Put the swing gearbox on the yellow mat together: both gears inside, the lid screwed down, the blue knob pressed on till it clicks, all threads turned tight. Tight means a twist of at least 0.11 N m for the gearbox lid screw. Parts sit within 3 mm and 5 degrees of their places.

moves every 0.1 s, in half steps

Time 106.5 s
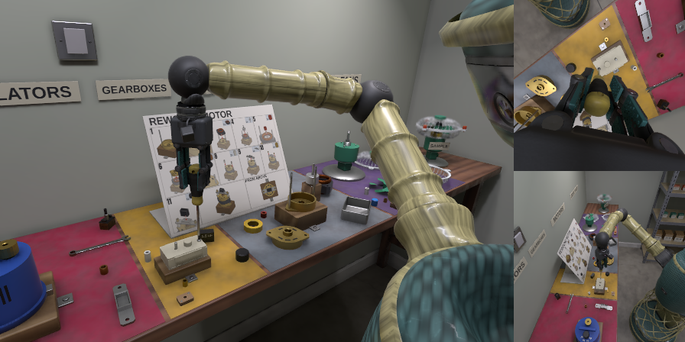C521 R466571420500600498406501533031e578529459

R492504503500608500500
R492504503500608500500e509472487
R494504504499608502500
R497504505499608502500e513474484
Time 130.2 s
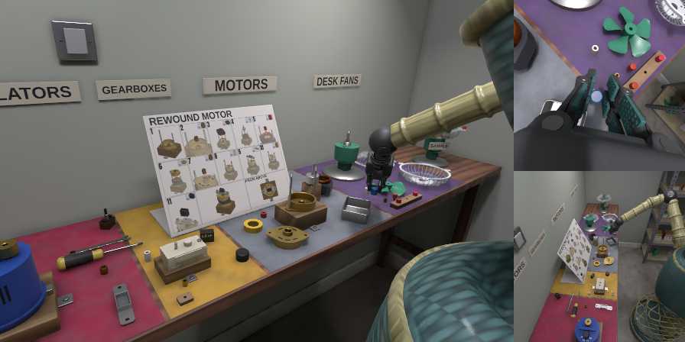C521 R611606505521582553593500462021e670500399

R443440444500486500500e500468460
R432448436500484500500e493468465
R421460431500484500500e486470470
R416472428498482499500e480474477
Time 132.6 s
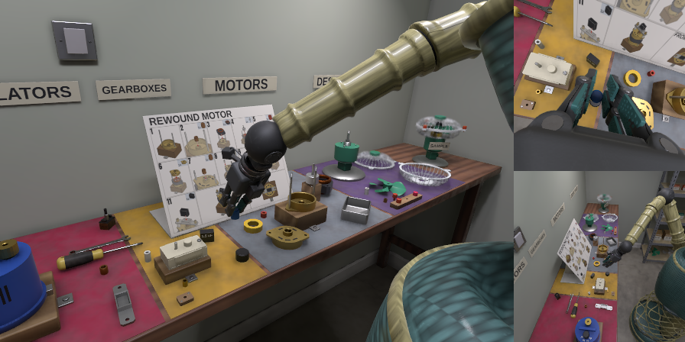C521 R486589426467582546581500558021e611483392

R392504456499482502500e419520510
R391508458502482501500e418522508
R394510462501484503500e418526508
R409516472499488502500e426526505
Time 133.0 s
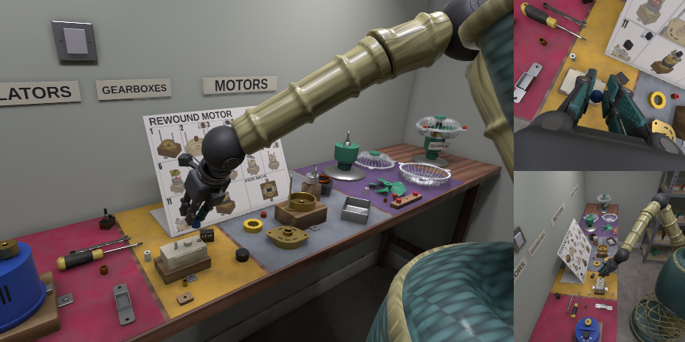C521 R462591417462582542574500567021e593487393

R429522480499490502500e437524504
R451526486e453520503
R471526492499496502500
R486520497
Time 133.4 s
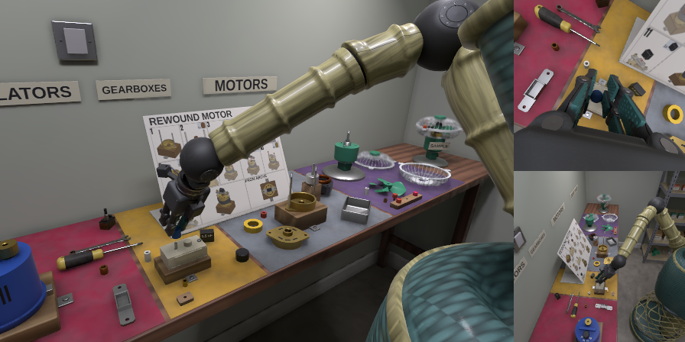C521 R453597415460582540571500571021e582492394

R497512501
hold
R501502498
hold
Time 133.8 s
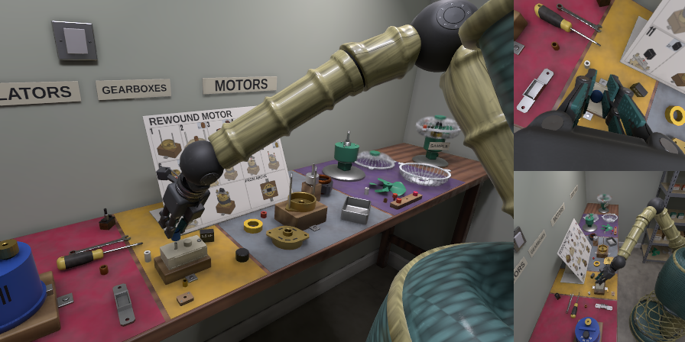C521 R453598415460582540571501571021e581492394

hold
R501500503
hold
R500502500
R498504499502500501500
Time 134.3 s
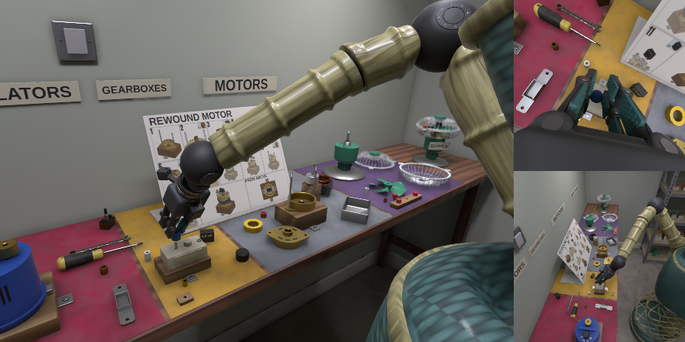C521 R453598415460582540571501571021e581492394

R496506500
R498508499
R500510500
R500510500
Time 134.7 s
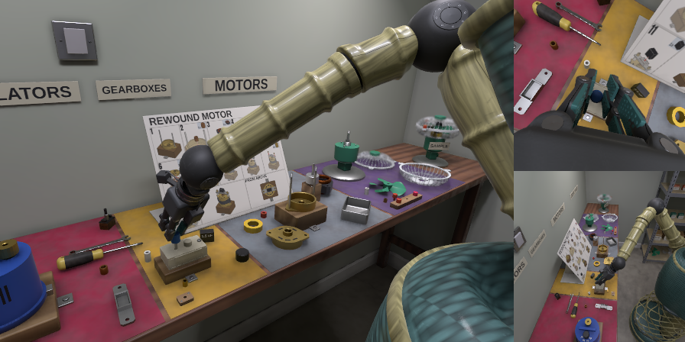C521 R452600415459582541571500571021e580492394

R500510500
R498512499
R498514499
R497516501
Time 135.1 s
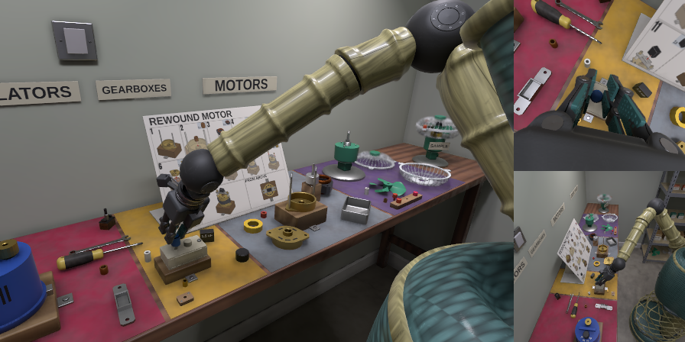C521 R452602415459582540571500571021e578493393

R500510500e495504504
R503510499e495506504
R500514500e493504501
R499518502e490506502
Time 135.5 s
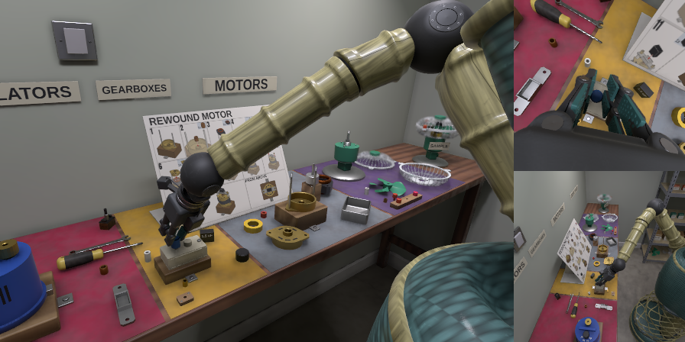C521 R452603415459581541571500571021e578493394

R499500502
hold
hold
hold
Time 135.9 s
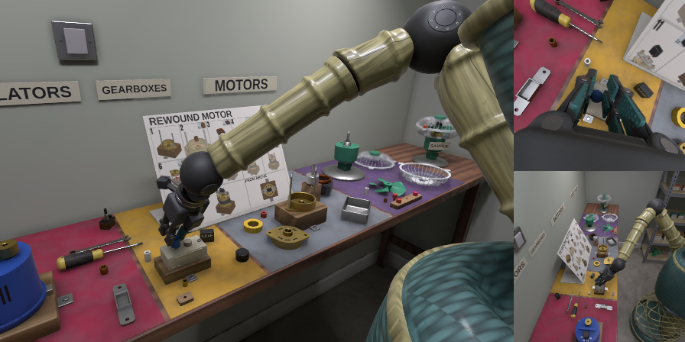C521 R452603415459582540571500571021e578493394

hold
hold
R501506503
R499510502
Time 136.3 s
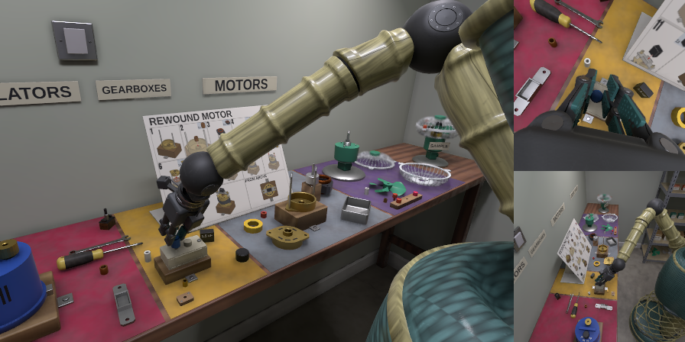C521 R452603415459582540571500571021e578493394

R499514502
R499518502
R498522504
R498526504
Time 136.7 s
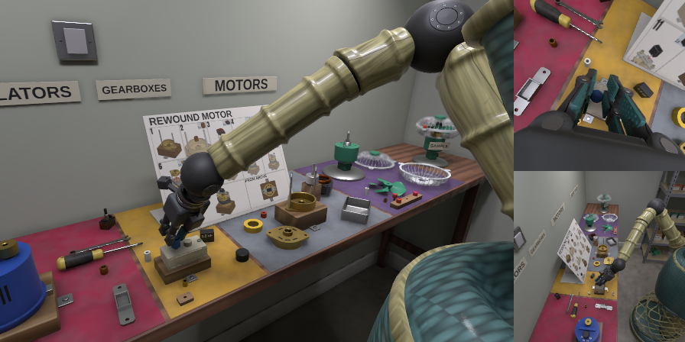C521 R452603415459582541571501571021e578493393

hold
hold
R498516504
R499506502
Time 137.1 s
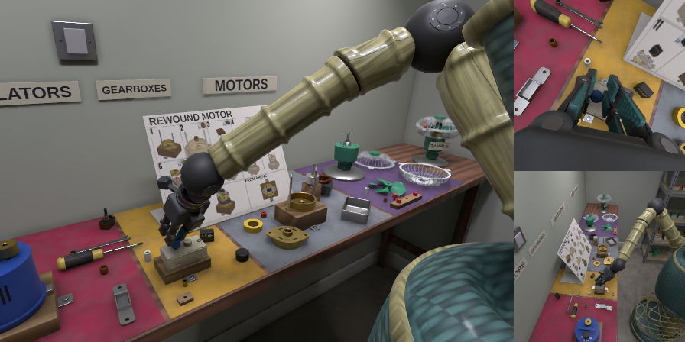C521 R452603415459582541571501571021e578493393

R499504502
hold
hold
R499508502
R499512502e494506504
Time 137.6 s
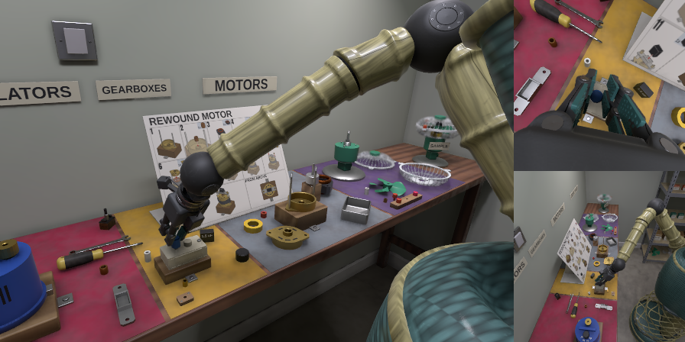C521 R452603415459582540571500571021e578493393

R498516504e491508504
R498520504e489508504
R498524504
R497528505
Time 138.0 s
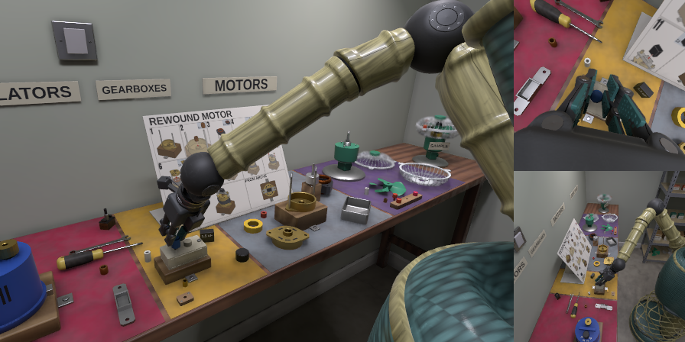C521 R452603415459582541571501571021e578493394

R495534504
R495538504
R495540506
R495538506
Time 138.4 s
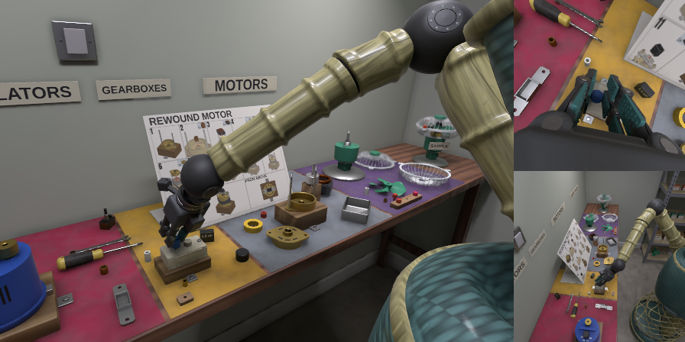C521 R452604415459582541571500571021e577493394

R497536505
R497532505
R498516504
R499500502
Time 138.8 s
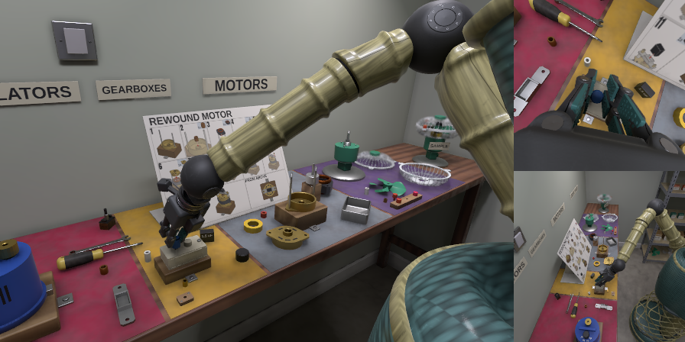C521 R452604415459582541571500571020e577493393

R499496502e503500504
Re500502504
R500498500
hold
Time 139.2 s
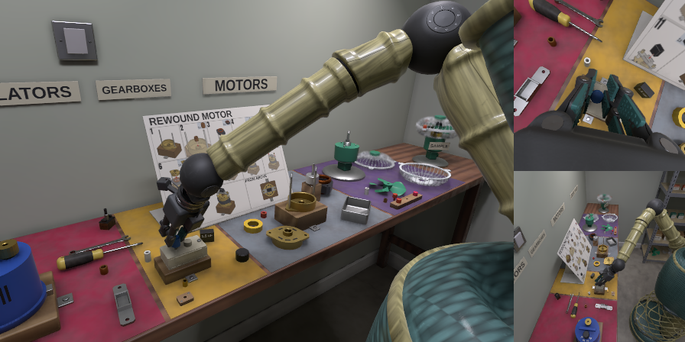C521 R452604415459582540571500571020e577493394

hold
hold
hold
R499502502
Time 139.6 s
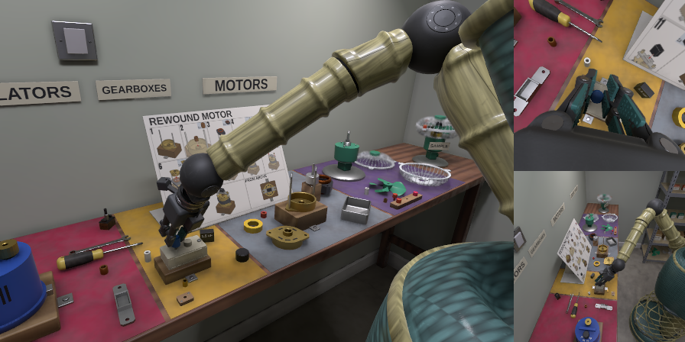C521 R452604415459582540571500571020e577493394

hold
hold
hold
hold
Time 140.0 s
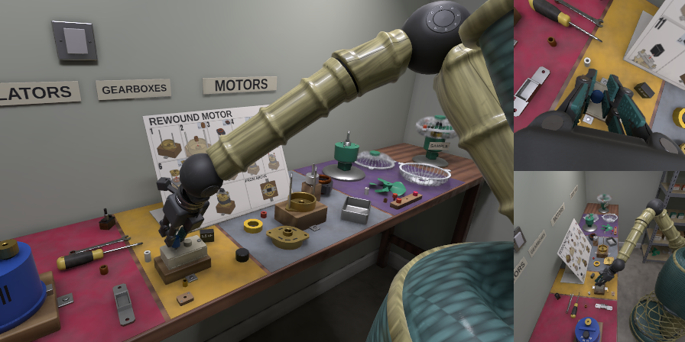C521 R452604415459582540571500571020e577493394

R500500500500500500514
hold
hold
hold
